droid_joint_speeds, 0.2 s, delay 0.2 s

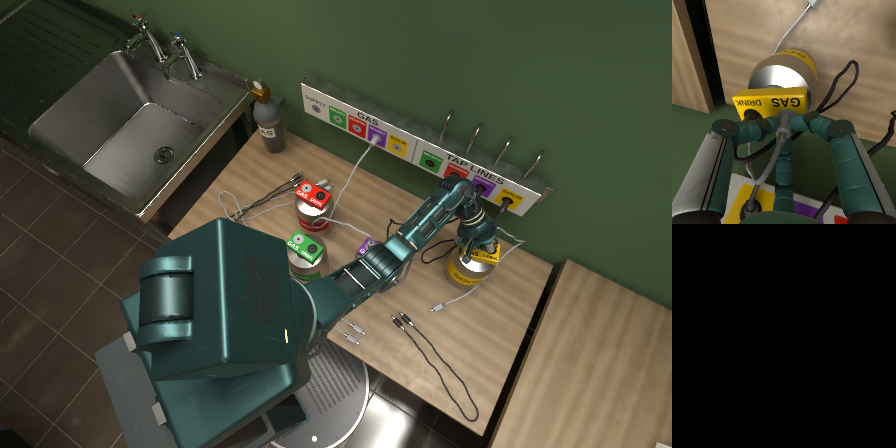R joints -11 42 63 -49 -95 -88, 637 4 237, 23 -12 -96, -7 99 -14, 12, tips 0 -13 148, 14 8 149, -11 7 149. Torso joints 772. Base. Camera 105 -143 1293, 20 35 -91, 84 -54 -2

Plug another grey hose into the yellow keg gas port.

[-0.01, -0.04, 0.19, -0.01, -0.10, -0.11, 0.71, 0.000, 0.000, 0.000, 0.000, 0.000, 0.000, 0.000, 0.000, 0.000, 0.000, 0.000, 0.000, 0.00]
